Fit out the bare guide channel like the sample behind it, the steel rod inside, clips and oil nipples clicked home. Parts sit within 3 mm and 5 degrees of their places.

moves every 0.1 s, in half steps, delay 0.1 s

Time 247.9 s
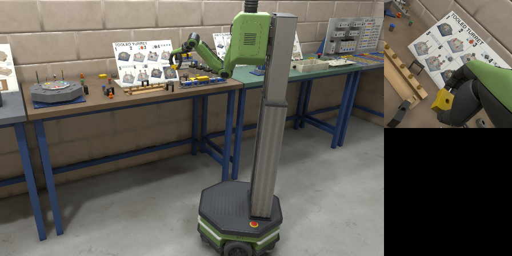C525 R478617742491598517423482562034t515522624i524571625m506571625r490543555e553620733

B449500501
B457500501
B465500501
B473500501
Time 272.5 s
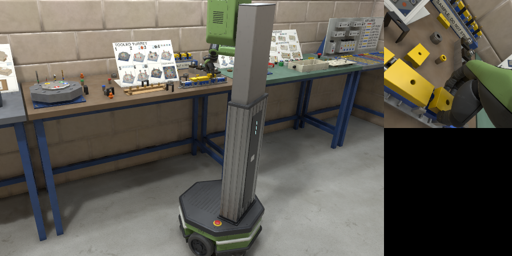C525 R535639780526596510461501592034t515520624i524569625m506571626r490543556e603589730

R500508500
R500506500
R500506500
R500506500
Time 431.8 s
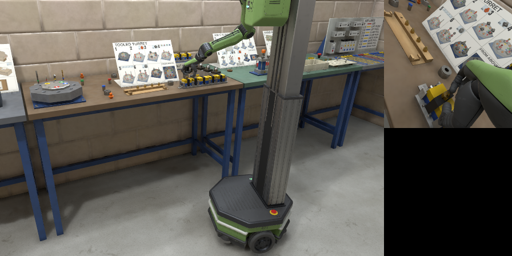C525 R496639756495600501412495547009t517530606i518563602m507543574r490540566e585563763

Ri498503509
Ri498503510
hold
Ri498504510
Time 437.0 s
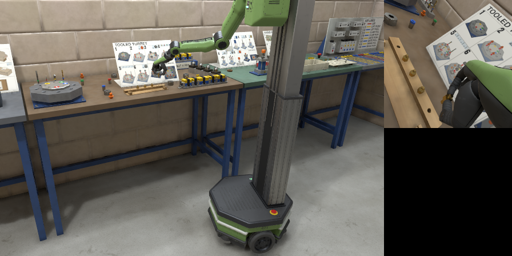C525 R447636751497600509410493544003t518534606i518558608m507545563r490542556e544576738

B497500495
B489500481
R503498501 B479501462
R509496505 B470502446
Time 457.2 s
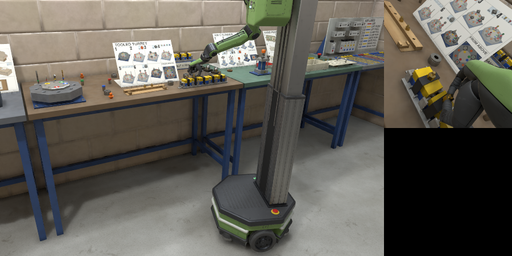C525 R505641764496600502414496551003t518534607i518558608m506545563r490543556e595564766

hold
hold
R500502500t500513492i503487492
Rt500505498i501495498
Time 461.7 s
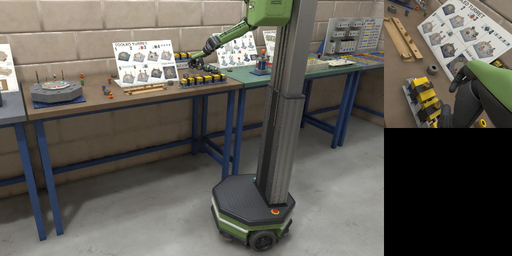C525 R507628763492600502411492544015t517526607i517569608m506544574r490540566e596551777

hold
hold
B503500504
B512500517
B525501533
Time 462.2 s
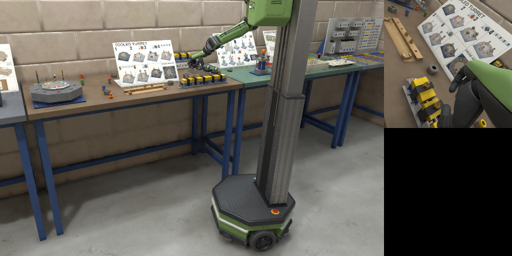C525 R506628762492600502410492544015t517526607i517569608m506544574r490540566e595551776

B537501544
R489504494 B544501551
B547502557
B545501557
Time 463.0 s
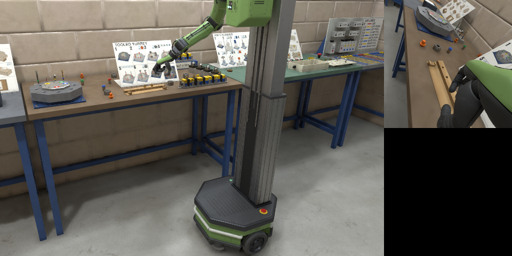C525 R452629720492600500401493516016t517526607i517569608m506544574r490540566e534552760

hold
hold
hold
hold
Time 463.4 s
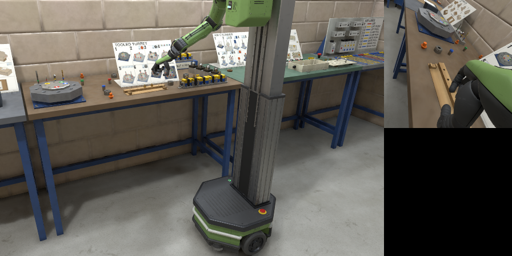C525 R452628720492600499402492515016t517526607i517569608m506544574r490540566e533551760

hold
hold
hold
hold
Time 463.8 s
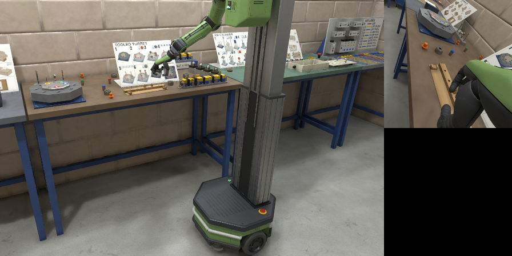C525 R451628719492600499401492515016t517526607i517569608m506544574r490540566e532551759

hold
R483496507504500501500
R462490517509504504500
R443492531511510506500
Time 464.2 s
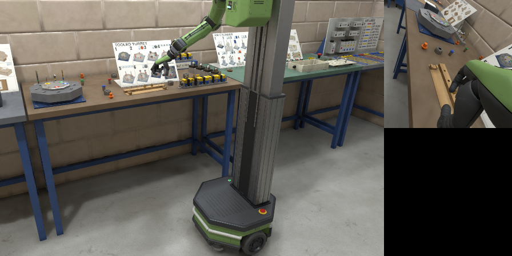C525 R449628721491600502402491515016t517526607i517569608m506544574r490540566e530552759

R427500544511516506500
R416510554511524504500
R417520558509532502500
R430534551504534497500
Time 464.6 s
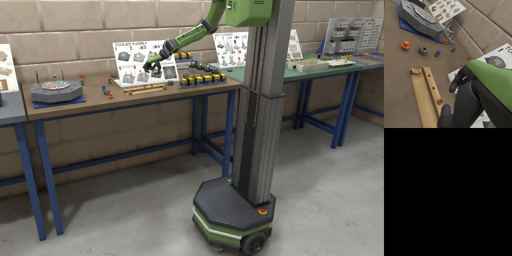C525 R436628729488599510404486525016t517526607i517569608m506544574r490540566e525558754

R449548542501534494500
R476546527497526492500
R496536511497516494500
R503520506497508496500
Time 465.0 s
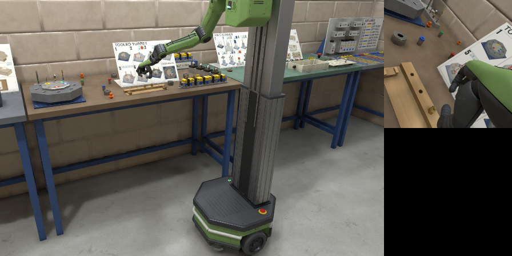C525 R425638737495599512412490547016t517526607i517569608m506544574r490540566e517568741

hold
hold
hold
hold
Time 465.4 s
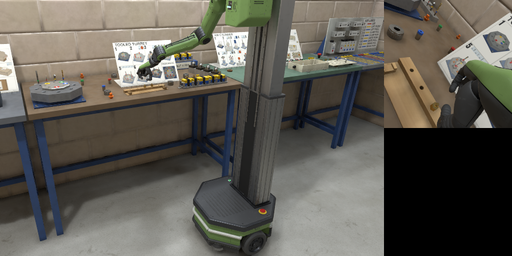C525 R426641738497599511414492550016t517526607i517569608m506544574r490540566e516569739

hold
R500498500
R498498500
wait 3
R500518498498498498500
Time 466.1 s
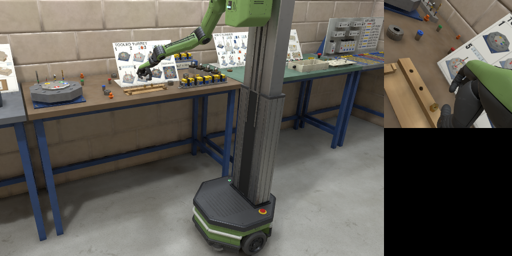C525 R425640738497599511414492550016t517526607i517569608m506544574r490540566e516569739

R500536498497496496500
R502544498497496496500
R500540498496496499500t500503500i500496500
R500536500t500504498i501496498
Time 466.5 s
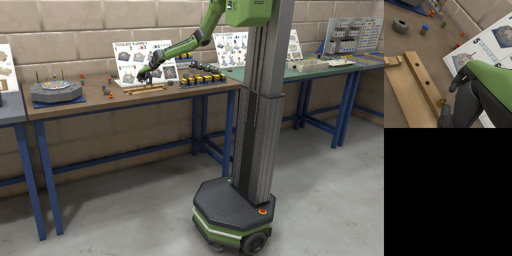C525 R425648738499600509412494548015t517526607i517569608m506544574r490540566e515571736

R502530502498498498500t500502500i500497500
R500516500t500504498i501495498m500500499r500500499
Rt500500501i500500501m500500501r500500501
Rt500503499i500496499m500500499r500500499
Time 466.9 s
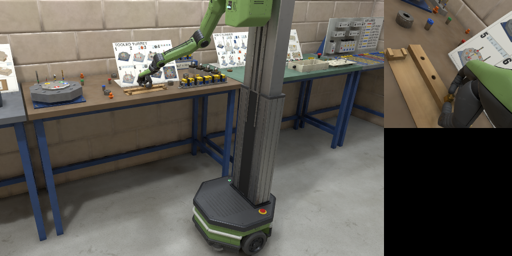C525 R425653738499600508412496547008t518530605i518563606m506544573r490540565e514573732

Rt500501501i500497501m500500501r500500501
Rt500503500i500496501
Rt500503501i500496501
Rt500503500i500495500
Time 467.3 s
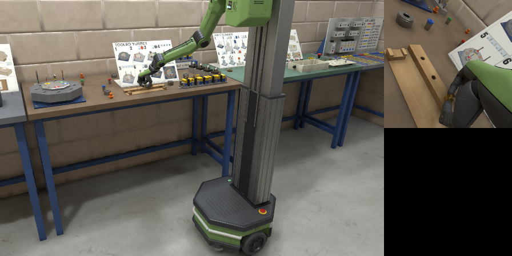C525 R425653738499600508412496547004t517532606i518560608m507544574r490540566e514573732

Rt500499500i500499500
Rt501506496i501494496m500500498r500500498
Rt502513493i503488492m500500497r500500497
Rt502517490i503484489m500500497r500500497
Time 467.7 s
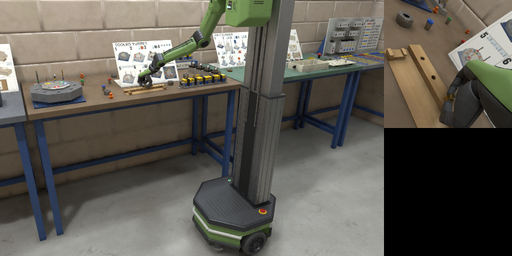C525 R425653738499600508412496547003t518533606i518558608m507544573r490540565e514573732

R500498500i502484490m500500497r500500497
R500488500t502518490i501483489m500500497r500500497
R500476500502500502500m500500497r500500497
R502466500502500502500m500500497r500500497
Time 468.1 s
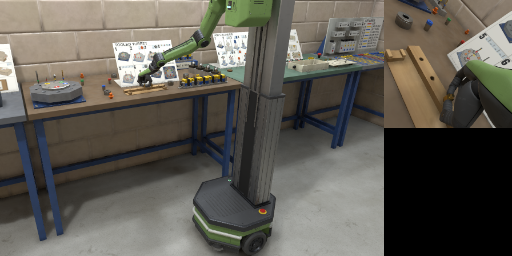C525 R425651738499600508412495547002t518534606i519559608m507544569r490541561e514573733

R502458498503500504500m500500497r500501497
R502452498503502504500
R502450498505502503500m500500497r500501498
R500456498505500503500
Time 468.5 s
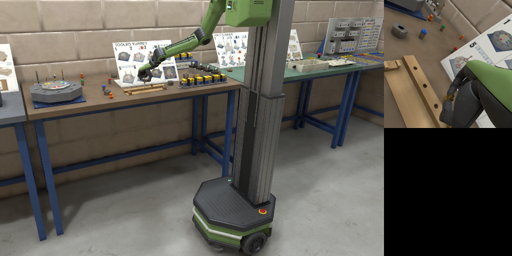C525 R425642738496599511412492547002t518534606i518558608m507544566r490541558e516570738

R500464498503500504500
R502480498m500501499r500501499
hold
R500500500
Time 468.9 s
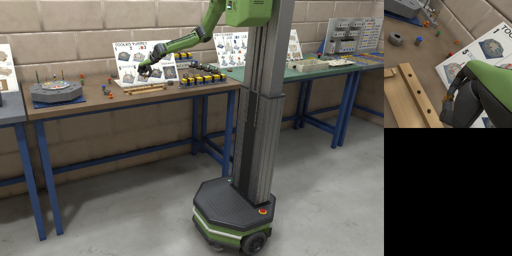C525 R426636738494599512413489547002t518534606i518558608m507544563r490542556e517567742

hold
B499500499
B492500491
B479500475
R507498503500500500500 B464501457
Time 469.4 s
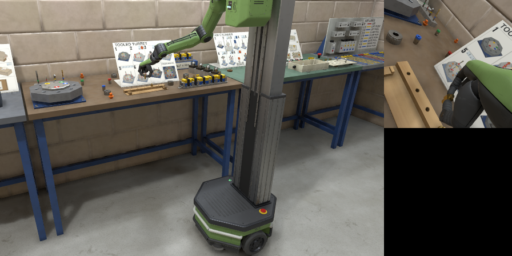C525 R428636740495599513413489548003t518534606i518558608m507545563r490543556e519567743

R512496508 B451503441
B444504433
R509496503 B441504432
B443504435
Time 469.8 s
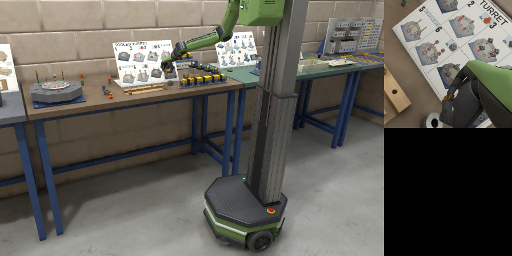C525 R465636773497599513423489563003t518534606i518558608m507545563r490543556e550567758

B450503443
B461502455
B474501471
R492502498
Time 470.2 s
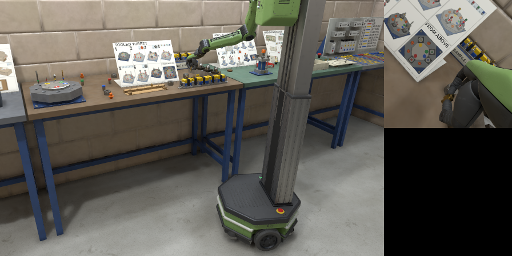C525 R504635795499599514434489574003t518534606i518558608m507545563r490543556e588567768

R488502495
hold
R495500499
hold
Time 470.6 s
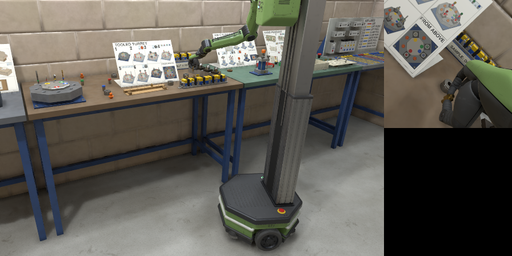C525 R504636796500599514434489575003t518534606i518558608m507545563r490543556e593567768

hold
hold
hold
hold
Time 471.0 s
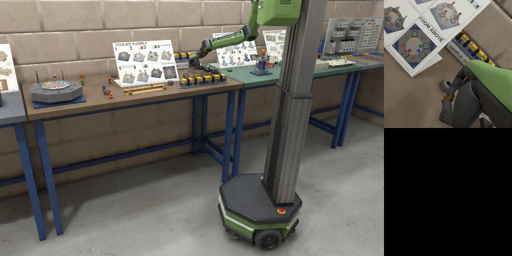C525 R505636796499599514434489575003t518534606i518558608m507545563r490543556e592567768

R496478498505492501500
R499454491508482502500
R507440465511468503500
R519442438512456500500
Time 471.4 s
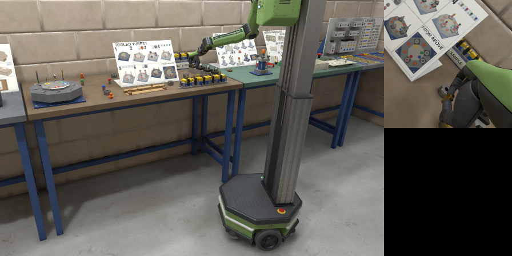C525 R504629795497598518428485568003t518534606i518558608m507545563r490543556e594564771

R534466417507454496500
R547500407498460492500
R553536420489478493500
R548560444484498493500
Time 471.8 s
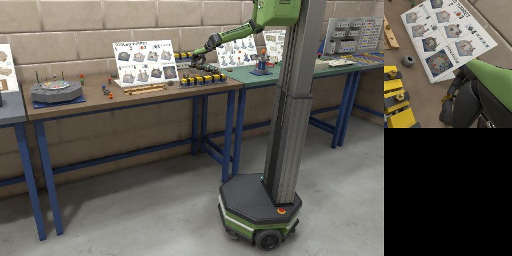C525 R512624778494598519410487542003t518534606i518558608m507545563r490543556e604556777

R534560468485508495500
R521548485489510497500
R510528494
R503510498499504498500
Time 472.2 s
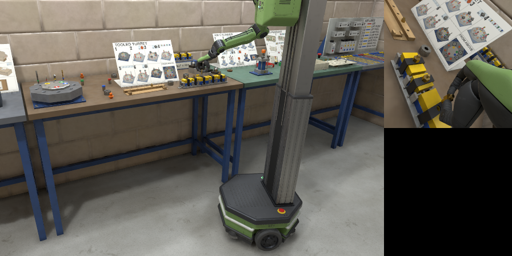C525 R519636771498600510412494548003t518534606i518558608m507545563r490543556e610563771

hold
R499500498500500500500
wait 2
R502500499
R505502501500498500500
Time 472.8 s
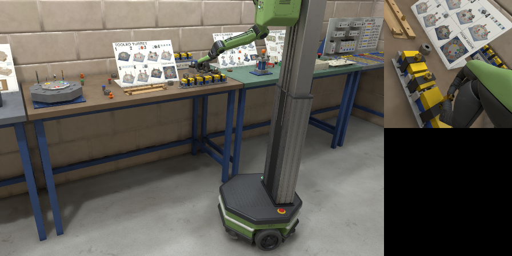C525 R519636771499600509413494548003t518534606i518558608m507545563r490543556e610564769

R507504503500496500500
R507506503
R504506502
R503506501
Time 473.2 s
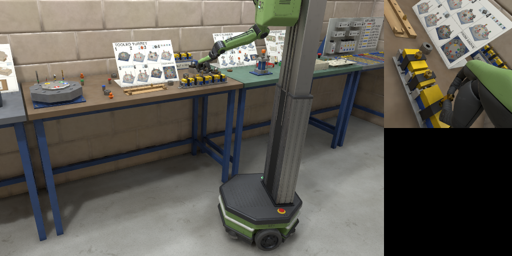C525 R520637772498600509412494547003t518534606i518558608m507545563r490543556e610563770

R500508500t501518489
R500508500
R499510498
R501510497500500500500
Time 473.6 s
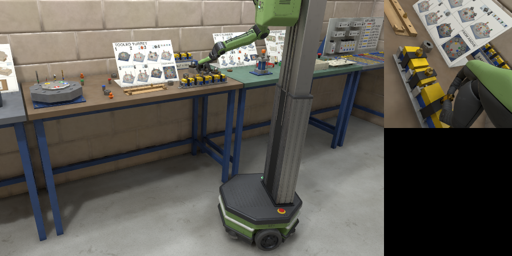C525 R520639772499600509412495547003t518534606i518558608m507545563r490543556e610564769

R502510499
R500510500500500500500
R500510500
hold
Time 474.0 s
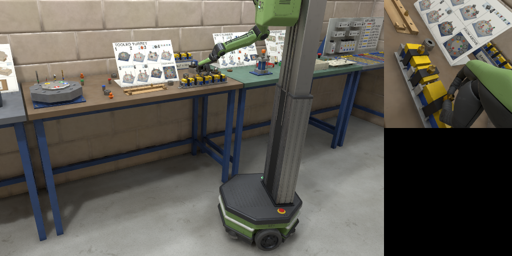C525 R520641772499600508412495546003t518534606i518558608m507545563r490543556e610566767

hold
R500500500
hold
R499500498500500500500t500514492i503486492
Rt500505498i501495498
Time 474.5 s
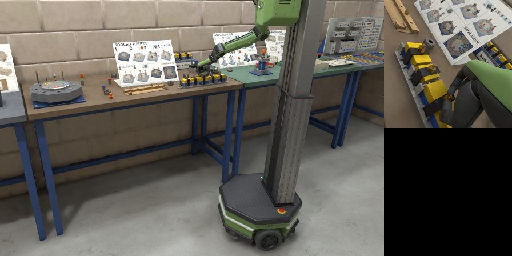C525 R520642772499600508412495546003t518534606i518558608m507545563r490543556e610566767

R500500500t500499500i500501500
Rt501497500i500502500
Rt501496501i500503500
Rt500496501i499504500
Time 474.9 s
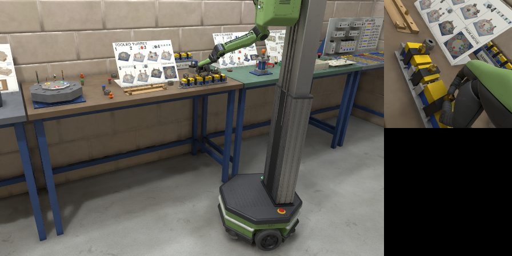C525 R520642772499600508412495546006t518532606i518560608m507545563r490543556e610566767

Rt499498500i499505500m500499505r500498504
Rm500498507r500499505
Rm500499507r500499505
Rm500500506r500499506
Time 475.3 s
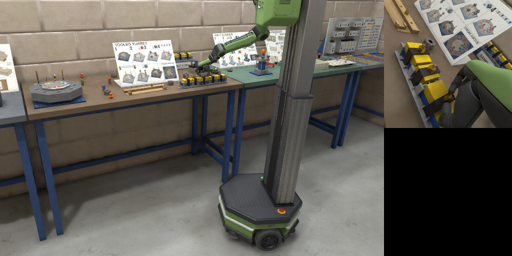C525 R520642772499600508412495546010t517529607i517565608m507543570r490541561e610566767

R500498500
R499490498500502500500
R501482497500504500500i500499500r500500501
R505478497500504500500r500500501
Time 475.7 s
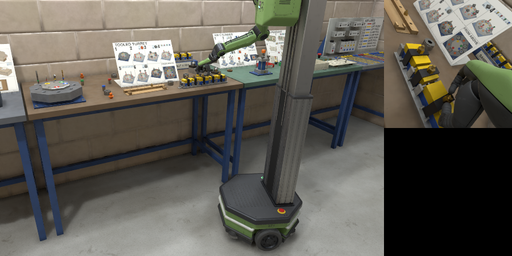C525 R520640772499600508412495547010t517529607i517566608m507543573r490540565e610566768

R511478496m500500501
R515484494500498500500
R515492494500494500500
R510498497500494500500
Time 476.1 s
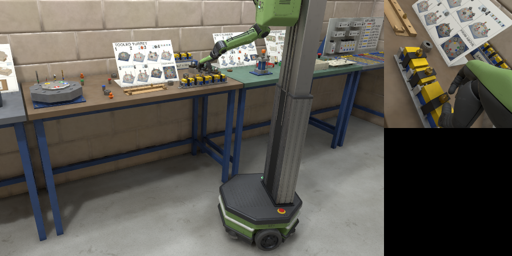C525 R522636771499600509412495547010t517529607i517565608m507543574r490540566e612562771

R503504498500496500500
R502510499500496500500
R500514500500496500500
R502518499500496500500
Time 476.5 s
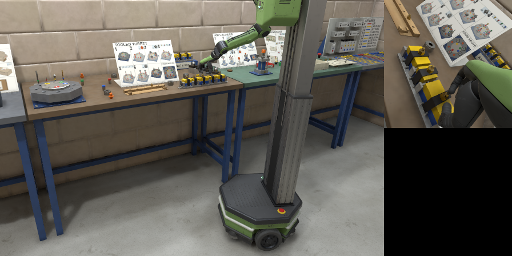C525 R523637771498600508410495544010t517529607i518564607m507543574r490540566e613561771

R503522501499496498500i500501501
R503526501499496498500
R503530501501496497500i499501504
R504530500i499501506
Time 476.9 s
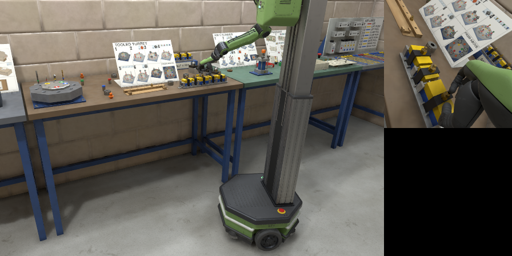C525 R522639771497600508409494541009t517529607i518564603m507543574r490540566e613562771

R507528500i499502508
R508528502
Ri498503510
hold
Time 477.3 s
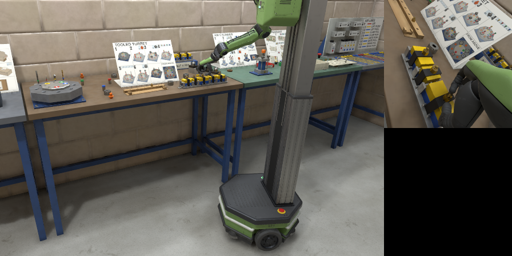C525 R522639770496600508409493540009t517529607i519563602m507543574r490540566e612563770

hold
R505518504501500497500i498506511
R498504504500500500500t500496500i497511511
R498486504i497513509
